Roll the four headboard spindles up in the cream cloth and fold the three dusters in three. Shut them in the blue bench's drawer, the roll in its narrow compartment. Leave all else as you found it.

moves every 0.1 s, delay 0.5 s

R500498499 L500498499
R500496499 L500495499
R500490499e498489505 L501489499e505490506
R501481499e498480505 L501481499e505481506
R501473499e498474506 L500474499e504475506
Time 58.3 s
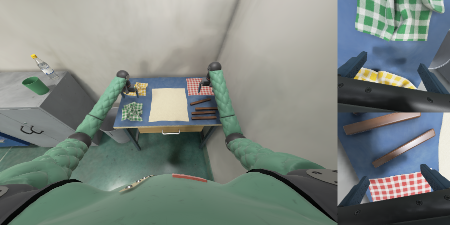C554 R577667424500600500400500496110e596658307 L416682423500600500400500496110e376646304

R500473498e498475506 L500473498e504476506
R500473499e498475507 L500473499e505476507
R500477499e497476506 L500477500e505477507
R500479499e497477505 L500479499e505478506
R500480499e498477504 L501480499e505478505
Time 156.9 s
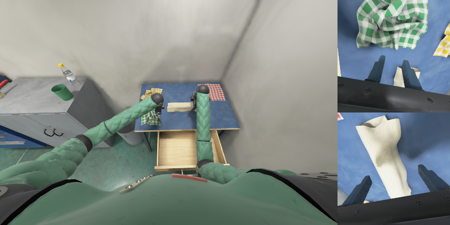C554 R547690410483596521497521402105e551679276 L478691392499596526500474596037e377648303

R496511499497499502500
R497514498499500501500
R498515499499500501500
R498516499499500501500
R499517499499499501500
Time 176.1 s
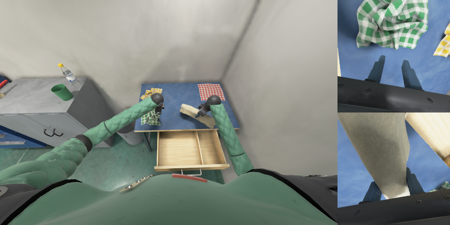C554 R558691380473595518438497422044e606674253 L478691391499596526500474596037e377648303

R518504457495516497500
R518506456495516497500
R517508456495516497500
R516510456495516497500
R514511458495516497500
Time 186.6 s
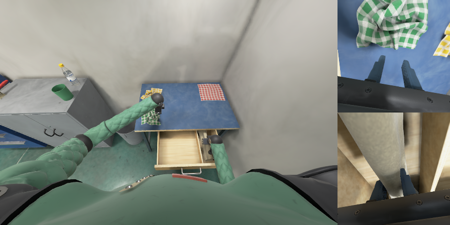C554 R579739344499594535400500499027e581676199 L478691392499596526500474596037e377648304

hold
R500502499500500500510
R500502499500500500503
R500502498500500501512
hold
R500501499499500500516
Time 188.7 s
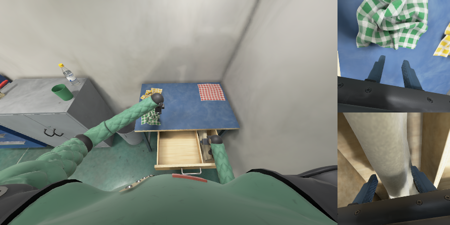C554 R579740344499594534400499499080e581676199 L478691392499596526500474596037e377648304

hold
hold
hold
hold
hold
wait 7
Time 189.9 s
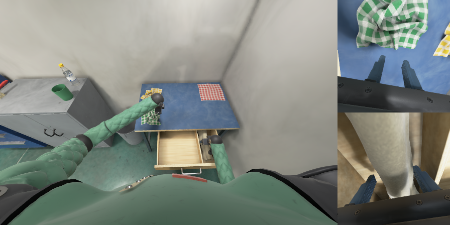C554 R579740344499594534400499499080e581676199 L478691392499596526500474596037e377648304

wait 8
R500494499
R500488498
R500485496499500500500
R500484495
R500482496499500500500
R500480495498500500500
R500478495
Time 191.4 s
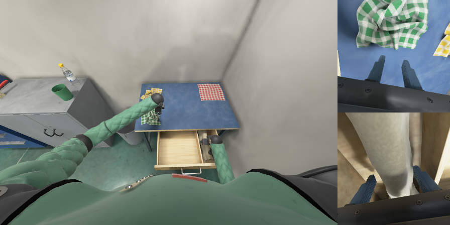C554 R579739344499594534400499499080e581676199 L478691392499596526500474596037e377648304

R500477494498499499496
R501476492496498499500
R502474490494496499495
R502472489493495499497
R503468488492495498495e514500512
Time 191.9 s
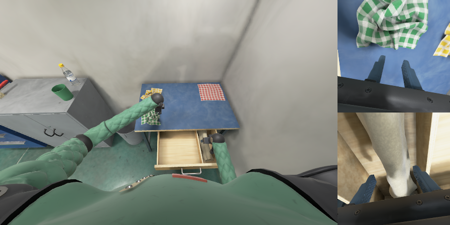C554 R579730342499595532400499499080e583676198 L478691392499596526500474596037e377648304

R504466487492495498500
R504467487492495499500
R502479491495497499500
R500491496
hold
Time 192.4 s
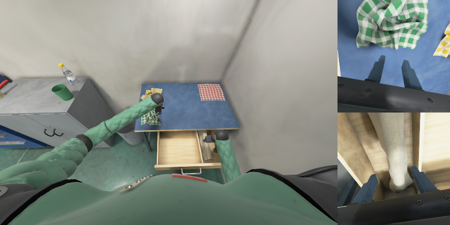C554 R580717337499597524400500494073e589675198 L478691392499596526500474596037e377648304

R500499499
hold
R500498502500499500496
R501493517499494499500
R502487533499489499495
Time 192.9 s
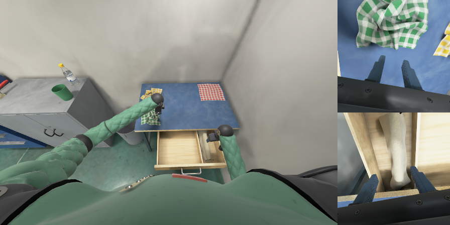C554 R581705333500599514401502487070e594674201 L478691392499596526500474596037e377648304

R503485541499487499496
R503485542499486498494
R502487541500486498500
R503487541500486498496e515498552
R502489540500486499500
R501491540499486499496
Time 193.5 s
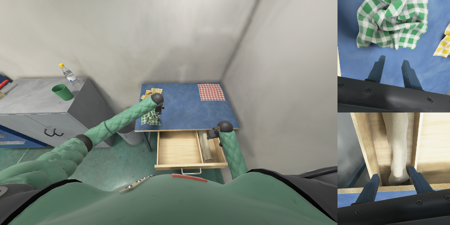C554 R581703340500599513402503479064e599675211 L478691393499596526500474596037e377649304

R502494540499486498500
R502495541500486498497
R502496542500485499500
R501498543499484499500e505490550
R502500544499484499500
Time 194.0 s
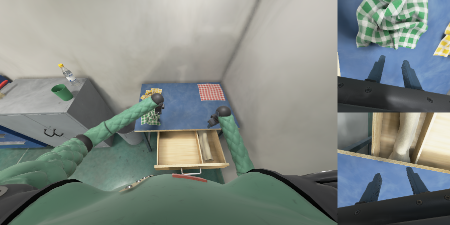C554 R583697362500599512411505455054e609674236 L478691392499596526500474596037e377648303

R501500547499484499495
R502501547499484499500
R502502546499484499497
R502502546499484499500
R501503546499484499497e491483549
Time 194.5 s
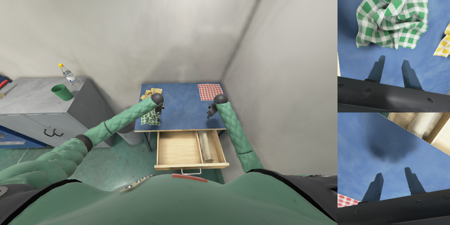C554 R585696384499600509427506432047e615669260 L478691392499596526500474596037e377648303

R501504544500484499500e489483547
R501504542500483499497e488481546
R501504539499483499500
R500505536499484499497
R500506531500484499500
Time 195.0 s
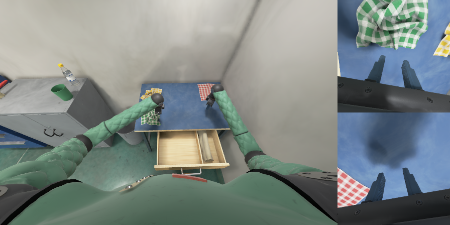C554 R586698410499600506451504413039e617660285 L478691391499596526500474596037e377648303

R499507528500485499500
R498509525499489499500
R497512522499493499500
R498513517500495500500
R499513511500495500500
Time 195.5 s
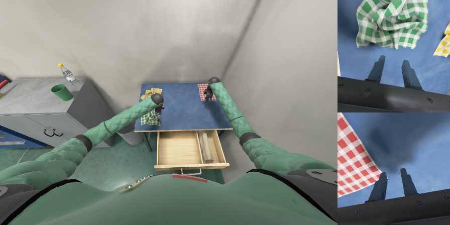C554 R587702432499600503479502402030e613651306 L478691391499596526500474596037e377648302

R499511505
R499508501
R499505499
R499503498
R499503498
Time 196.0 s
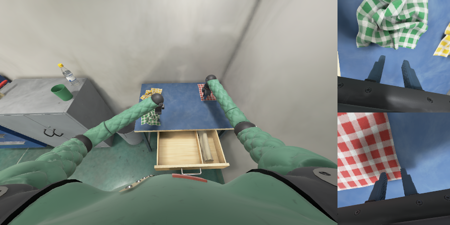C555 R587708445500600501498501400030e607644319 L478691391499596526500474596037e377648302

hold
hold
hold
R496503496
R494503493
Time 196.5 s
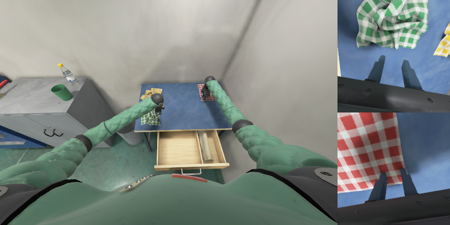C554 R587712447500600501501501400030e605643321 L478691391499596526500474596037e377648302

R492503490
R491503489
R489503488
R488503487
R488503486
R486503485
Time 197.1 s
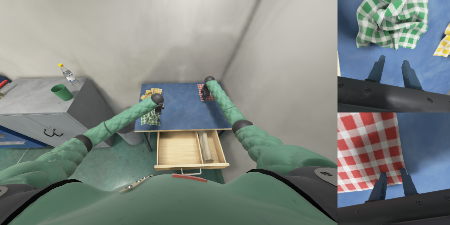C554 R586712446500600500501500400030e605644321 L478691391499596526500474596037e377648302

R484503483
R482503481
R481503480
R479503478
R477503477
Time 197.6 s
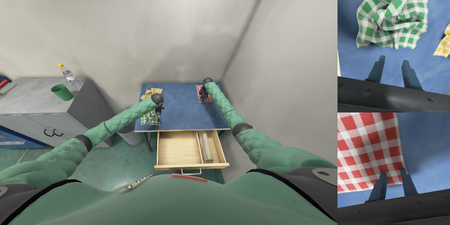C554 R581712441500600501501501400030e605647316 L478691391499596526500474596037e377648302

R476503476
R475503475
R474503474
R473503474
R473503474
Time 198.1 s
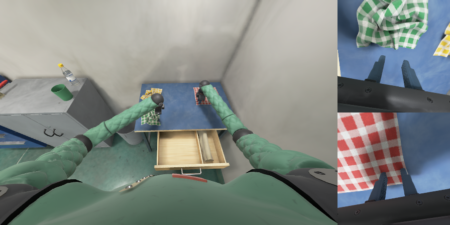C554 R572712433500600501501501400030e606652310 L478691391499596526500474596037e377648302

R473503474e488513488
R473503473
R473503473
R473503474
R475503475
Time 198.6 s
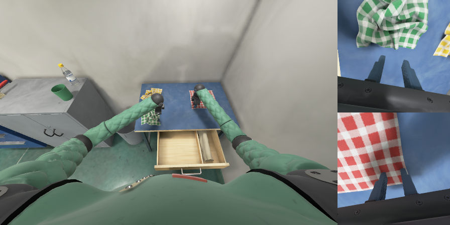C554 R559712421500600501501501400030e605658302 L478691391499596526500474596037e377648303

R476503476
R476503476
R476503477
R479503479
R481503481
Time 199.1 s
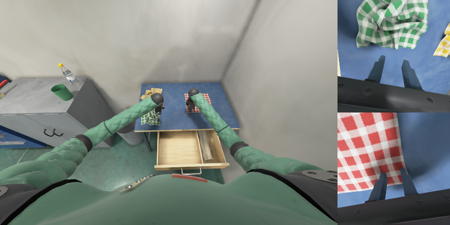C554 R546712409500600501501501400030e601663295 L478691391499596526500474596037e377648303

R482503482
R484503484
R486503485
R488503487
R489503488
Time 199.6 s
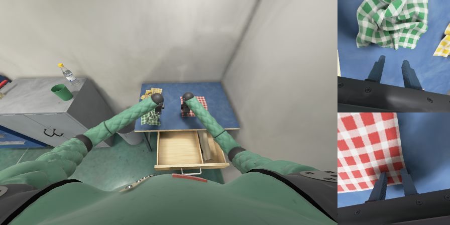C554 R534712398500600501501501400030e598667289 L478691391499596526500474596037e377648303

R489503489
R490503490e490504497
R491503491
hold
R498503496
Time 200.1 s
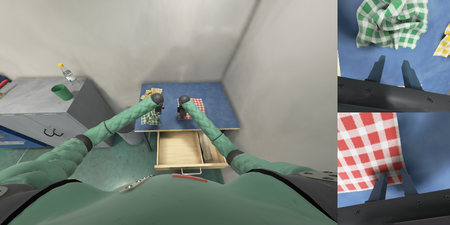C554 R527712391500600501501501400030e596669286 L478691391499596526500474596037e377648303

hold
hold
R500503498
Re486505496
Re475510489
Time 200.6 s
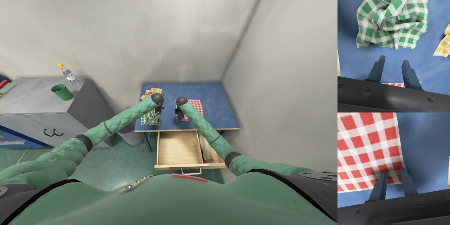C554 R522712388500600501501501400030e594671284 L478691392499596526500474596037e377648303

Re470512487
Re468512487
Re475508491
hold
hold
R501502498 L501499499500500500497
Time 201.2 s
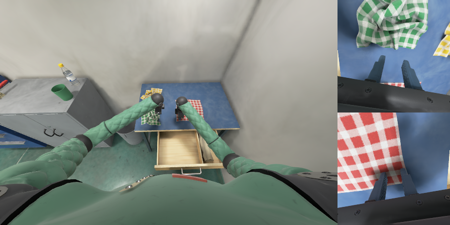C554 R522712388500600500501500400030e589673281 L478691391499596526500474596037e377648303

R501497498500500500500 L502500498499500500500
R501491498 L502502497497500500500
R501488499500499500500 L503504496496500500497
R503488499 L506505495496500500500
R510491498 L512506494496500500500
